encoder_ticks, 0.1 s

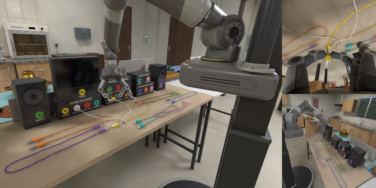R joints -44 61 -52 105 43 77 71, 531 85 131, -21 18 -96, -70 -71 2, 12, tips 0 -21 159, 30 95 176, 0 15 161, -30 95 176. Torso joints 867. Base. Camera -7 718 437, 47 -82 -32, -86 -51 4
1550,2745,1454,3248,2534,2929,2852,12,0,-21,159,30,95,176,0,15,161,-30,95,176,867,0,0,2048

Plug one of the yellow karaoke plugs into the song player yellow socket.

1540,2734,1467,3234,2493,2921,2806,0,0,3,143,30,95,176,0,-21,133,-30,94,176,867,0,0,2048
